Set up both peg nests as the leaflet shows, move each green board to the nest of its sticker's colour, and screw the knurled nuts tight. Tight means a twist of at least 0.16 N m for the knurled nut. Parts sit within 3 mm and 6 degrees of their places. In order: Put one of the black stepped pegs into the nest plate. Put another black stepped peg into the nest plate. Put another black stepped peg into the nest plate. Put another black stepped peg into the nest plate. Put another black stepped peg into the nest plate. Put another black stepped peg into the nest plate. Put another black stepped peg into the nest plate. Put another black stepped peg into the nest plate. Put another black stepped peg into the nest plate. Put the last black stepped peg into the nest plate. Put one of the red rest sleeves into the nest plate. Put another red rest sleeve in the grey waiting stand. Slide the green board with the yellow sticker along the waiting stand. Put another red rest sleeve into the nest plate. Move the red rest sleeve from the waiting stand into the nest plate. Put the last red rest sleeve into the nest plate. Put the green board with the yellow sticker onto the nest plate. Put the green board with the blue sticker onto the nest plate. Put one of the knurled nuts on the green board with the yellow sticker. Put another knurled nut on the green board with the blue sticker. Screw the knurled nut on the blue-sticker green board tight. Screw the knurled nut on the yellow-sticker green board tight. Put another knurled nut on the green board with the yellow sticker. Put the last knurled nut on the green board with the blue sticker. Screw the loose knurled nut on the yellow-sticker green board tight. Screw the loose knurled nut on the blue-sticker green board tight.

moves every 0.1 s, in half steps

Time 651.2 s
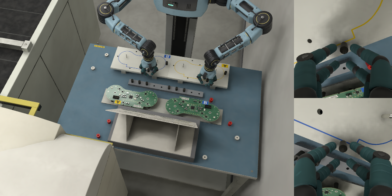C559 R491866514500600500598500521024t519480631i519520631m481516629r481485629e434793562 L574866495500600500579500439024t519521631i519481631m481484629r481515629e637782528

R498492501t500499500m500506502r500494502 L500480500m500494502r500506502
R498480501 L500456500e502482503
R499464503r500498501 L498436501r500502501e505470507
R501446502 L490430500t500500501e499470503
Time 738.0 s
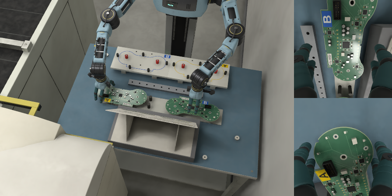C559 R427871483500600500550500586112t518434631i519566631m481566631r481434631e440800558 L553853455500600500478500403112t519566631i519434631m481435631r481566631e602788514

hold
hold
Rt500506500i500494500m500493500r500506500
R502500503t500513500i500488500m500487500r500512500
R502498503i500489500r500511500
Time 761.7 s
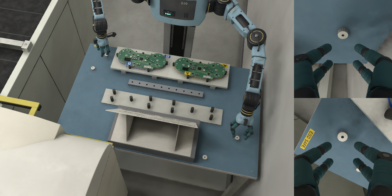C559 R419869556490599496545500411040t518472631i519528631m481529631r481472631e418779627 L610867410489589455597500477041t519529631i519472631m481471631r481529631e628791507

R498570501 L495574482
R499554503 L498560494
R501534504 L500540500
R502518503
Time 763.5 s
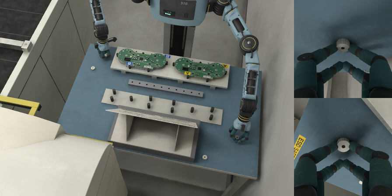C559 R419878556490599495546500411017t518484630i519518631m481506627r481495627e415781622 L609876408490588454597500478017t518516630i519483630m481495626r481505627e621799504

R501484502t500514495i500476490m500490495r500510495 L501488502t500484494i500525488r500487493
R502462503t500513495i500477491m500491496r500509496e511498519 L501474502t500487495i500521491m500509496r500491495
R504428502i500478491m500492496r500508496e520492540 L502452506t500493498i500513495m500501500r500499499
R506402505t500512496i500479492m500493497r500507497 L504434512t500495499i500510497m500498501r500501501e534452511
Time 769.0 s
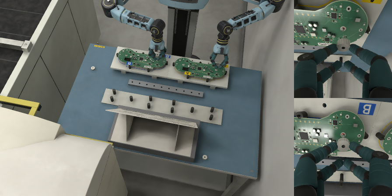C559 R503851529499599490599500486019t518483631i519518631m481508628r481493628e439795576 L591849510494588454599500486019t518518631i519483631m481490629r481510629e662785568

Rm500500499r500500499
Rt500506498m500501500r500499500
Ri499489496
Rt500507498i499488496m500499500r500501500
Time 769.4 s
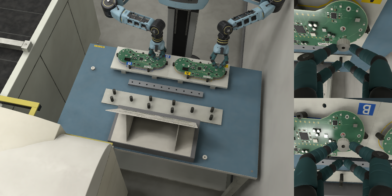C559 R504850530499599490599500486019t518483631i519518631m481508628r481492628e439795576 L591849510494588453599500486019t518518631i519483631m481490629r481510629e662785568

Rt500508497i499486495m500498499r500502499 L497500499
Rr500503499
R499498503r500502499
Re501490497
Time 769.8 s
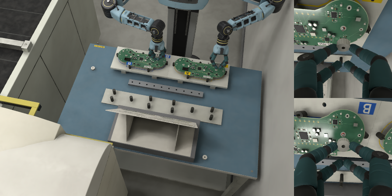C559 R503850529499599490599500486018t518484631i519518631m481507627r481493627e439795576 L591849510494588454599500486019t518518631i519483631m481490629r481510629e662785568

hold
Rm500498499r500502499
R498502501 L498502501
R498520501t500508497i499485494 L498518501
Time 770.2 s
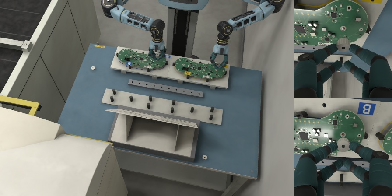C559 R504850529499599490599500486018t518484631i519518631m481507627r481494627e439794575 L591849510494588453599500486019t518518631i519483631m481490629r481510629e662785568

R498538501 L498536501
R499548503 L499546503
R499546503t500510497i499484494m500496499r500504499 L498546504
R499536503i499484494r500505498 L499536503t500494498m500501499r500499499
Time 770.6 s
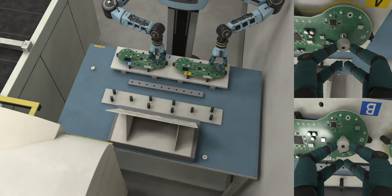C559 R504857529499599490599500486018t518483631i519518631m481507627r481494627e440797575 L591856510494588454599500486019t518518631i519483631m481490629r481510629e661786566

R498528504500502500500m500495498 L498528504500504500500t500495499m500499500r500500499
R493520505500532500500i499484494m500496498r500503498 L495518503500532500500
R489512505500566500500t500509497i499486495m500498499r500502499 L492510506500568500500m500500501
R485506510500602500500t500508498m500499500r500501500 L488504508501602502500
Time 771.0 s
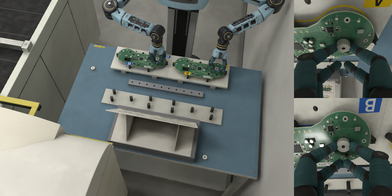C559 R503860530497600491595500467018t518484631i519518631m481507627r481494627e440799576 L590859510485589456594500467019t518518631i519483630m481490629r481510628e662787568

R484504511498622501500t500507498i499487496m500500501r500501500 L488502511501624502500t500492498i500510497m500503499r500497500
R484504516498634501500i499488496r500500501 L489502512499634503500t500491497i500512496m500505498r500495499
R486504519498638501500t501506498i499489496m500501500r500499500 L490500514498638504500t501490496i500513495m500506497r500495498
R489504522500640500500t501505498i499490497m500502500r500498500e506518501 L491500516498638504500r500496498
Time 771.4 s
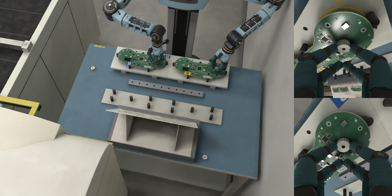C559 R500860532491599495551500414019t518484631i519518631m481508628r481493628e441802576 L588859512461589477550500413018t518518631i519484630m481493628r481507628e664788573

R491504523500642500500i499491497r500498500 L494500516498640504500i500513495r500496498
R497502524500642500500i499490497r500499500e502514503 L495500518499640503500t500488496i500516494m500506497r500494497e469482434
R500502524501636502500t500508498i499486496m500497499r500503499e507520503 L498500518501636504500t500486495i500518492m500508496r500492496
R501502519501604502500t500511496i499481493m500492496r500509496 L499500516501604504500i500519492m500509496r500491496
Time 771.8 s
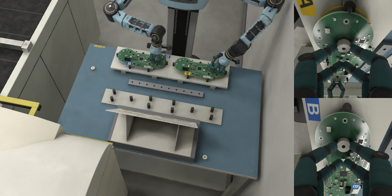C559 R500860535490600502479500402018t519484631i519518631m481508628r481493628e441804576 L587859515455589510479500402017t518518631i519484630m481494627r481506627e661786566

Rt500511496i499480492m500491496
Ri499482493m500494497r500506497
Rt500510496m500496498r500504498
Rt500509497i499483494r500503499 L498500504
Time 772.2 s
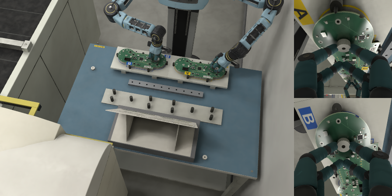C559 R500860536491599504462500408018t519484630i519518631m481507627r481494627e442806577 L587859516456588518462500408017t519518630i519484630m481494627r481506627e658785561

Ri499484494m500497499
Ri499483494
Le501508497
Re502502499 Le501520502
Le501528504
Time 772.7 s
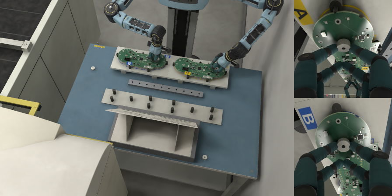C559 R500860536491599504461500408018t519484630i519518631m481507628r481494627e442806577 L587859516457588518461500408017t519518630i519484630m481494627r481506627e658786561

Ri499484495r500503499e502500499 Le502532506
Le500536507
hold
Rt500508498i500485495m500498499r500502499 Le499532506
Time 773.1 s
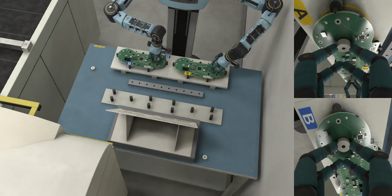C559 R500860536490599504462500408018t519484630i519518631m481507628r481494628e442806577 L587859516457588518461500408017t519518630i519484630m481494627r481506627e659790563

Le499534506
Rt500507498i500486495r500501499 Lt500488496i501517493m500507496r500493496e501536509
Rt500503499i500493498m500499500r500501500 L499500503t500494498i500509497m500503498r500497498
R498502501t500500499i500501500m500501500r500500501 L503498501t500501500i500499500m500499500r500501500e498524504
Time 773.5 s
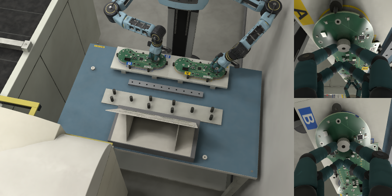C559 R500860536491599504462500408019t519483631i519519631m481508628r481493628e442806577 L587859516457588518462500408018t519518630i519484630m481493627r481506627e659795564

R498500501t500498500i500502500m500502500r500498500 L504498499t500502500i500498500m500498500r500502500
Rt500496500i500504500m500504500r500496500 L503498501t500504500i500496500m500496500r500504500
R500498500t500494500i500506500m500510501r500489501 L503496501t500505500i500495500m500490502r500510502
R501496502t500494500i500504500m500511502r500488502 Lt500505501i500495501m500488503r500512503
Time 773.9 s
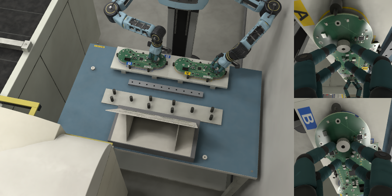C559 R500860536490599504462500408029t519478631i519524631m481514628r481487629e442806576 L588859515456588518462500408028t519523631i519479630m481487628r481512628e659797565

R499484498500478500500t500497500i500501499m500510502r500489502 L500486500501470497500t500501501m500489503r500511503
R497470495500444500500i500499500m500507502r500493502 L498472497498424494500t500499500r500508502
R496468491500412500500r500495501 L497470495499382491500m500496501
R498476489500394500500r500497501 L497476492500356490500m500497501r500503501
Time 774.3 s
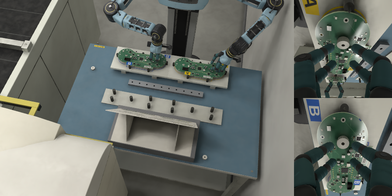C559 R500857534490599501490500400031t519476631i519523631m481522630r481478631e442804576 L588856514457590500501500400030t519523631i519477631m481478631r481522631e662793569

R501488487499386498500 L499486491503346491500
R501496484499384498500 L500494490504342492500
R504500485500382500500e494482499 L502496489505340494500
R505500487500382500500e494480499 L506498491507340495500
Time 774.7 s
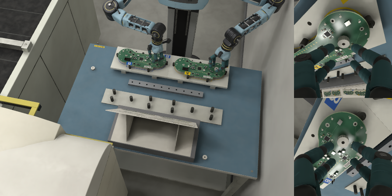C559 R501856532491599495550500414031t519476631i519523631m481522631r481477631e441801576 L589855512475593472575501434030t519523631i519477631m481477631r481523631e664790572

R509500489500382500500e494482499 L509498492507338495500
R512498492500382500500e496486501 L513498494508338497500
R514498493500382500500e496488501 L515498497509336499500
R514498495500382500500e497488499 L516498501510338500500e447544430
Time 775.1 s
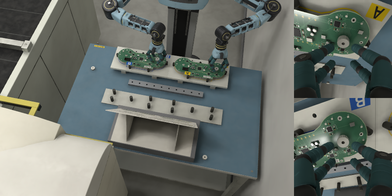C559 R503856530496600491592500461031t519476631i519523631m481522631r481477631e440799576 L592855510503595468599501514030t519523631i519477631m481477631r481523631e659797564

R516500499500382500500 L516498506509338503500e446538435
R516500501500382500500 L515500511509338503500e449534443
R515500504500382500500 L513500515509338506500
R516498506502382499500 L511500519507340507500
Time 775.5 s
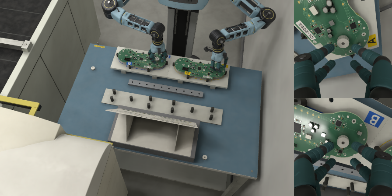C559 R505856530502600491597500523031t519476631i519523631m481522631r481477631e440797576 L595855512522596485553501585030t519523631i519477631m481477631r481523631e651803556

R516498509502382499500 L506500520504340509500
R515498511500382500500 L503500522501340509500
R512500514500382500500 L499500523500340510500
R510500515500382500500e501490497 L494500523497340509500e502508506
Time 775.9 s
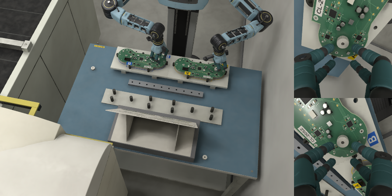C559 R508856531507600494564500577031t519476631i519523631m481522631r481477631e439797576 L595855515520598506470500595030t519523631i519477631m481477631r481523631e648807554

R507500517500382500500 L490500521494340509500
R505498518500382500500 L486500519493340507500
R504498519500380500500 L483500514490340507500
R501498519500382500500 L481500511491340504500
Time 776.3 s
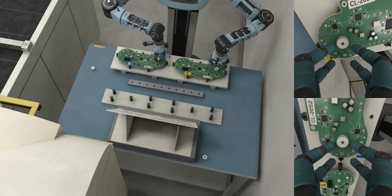C559 R509856534509600500505500600031t519476631i519523631m481522631r481477631e440795575 L593856518506599514408501539030t519523631i519477631m481477631r481523631e650807556

R500498517500398500500 L481500508492364503500
R497500514500426500500 L486500505494400502500
R497500509500450500500 L489498502496432501500
R497500507500466500500 L494500502497452499500
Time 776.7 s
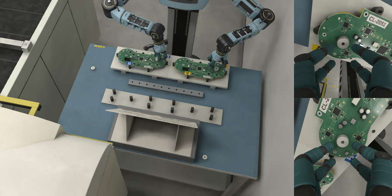C559 R509856535508600503465500594031t519476631i519523631m481522631r481477631e440795575 L590856519498599512401500484030t519523631i519477631m481477631r481523631e652807559

R497498507500472500500 L494498502497462499500
R497498507500474500500 L494500502497466499500
R497498507500474500500 L490498500496468498500e492522503
R496500505500474500500 L487498499494468499500e463588516
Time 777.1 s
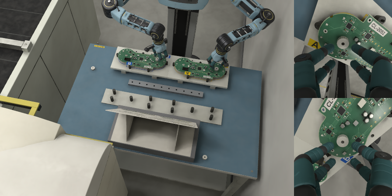C559 R508856536507600505452500588031t519476631i519523631m481522631r481477631e440795575 L589856518497600509406500466030t519523631i519477631m481477631r481523631e652808559

R496500505500474500500 L493498500497466499500e440630529
R498500504500478500500 L499502503499468498500e438626533
hold
hold
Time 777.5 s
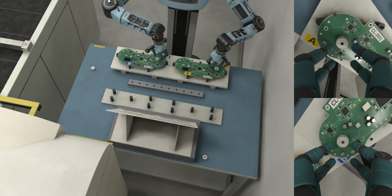C559 R508856536507600506442499582031t519476631i519523631m481522631r481477631e440795575 L589856518495600508412500452030t519523631i519477631m481477631r481523631e644825563

hold
L501500504500498500500
hold
hold
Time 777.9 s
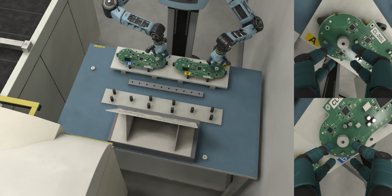C559 R508856536507600506442499581031t519476631i519523631m481522631r481477631e440795575 L589856518495600508413500451030t519523631i519477631m481477631r481523631e643826564

hold
R498500504500498500500t500511501i500489500m500490501r500510500 L505498504499538498500t500490500i500511500m500506500r500494500e518470488
R498500504500496500500e500494500 L508498504499568498500e534442482
Rt500502500i500495499m500496499r500505499 L511498505500566500500t500495500i500506500m500506500e535440483
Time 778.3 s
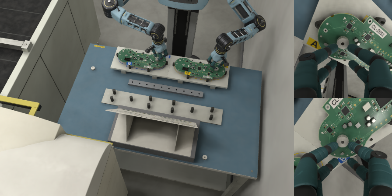C559 R508856537507600506441499581014t519485632i519515631m481515632r481484631e440795575 L590856518498600508405501469014t519515631i519485632m481481631r481518631e645823563

Rt500510495i500483493m500483493r500518493 L508500504500542500500t500497500i500504500m500506500r500494500
Rt500506498i500494498m500493498r500506498 Lt500499500i500503499m500502499r500498499
R499500503t500512496i500485494m500484494r500514494 Lt500493498i500511496m500509497r500491497
R499510503t500515494i500480489m500480489r500519490 L499508503t500499500i500502500m500502500r500499500
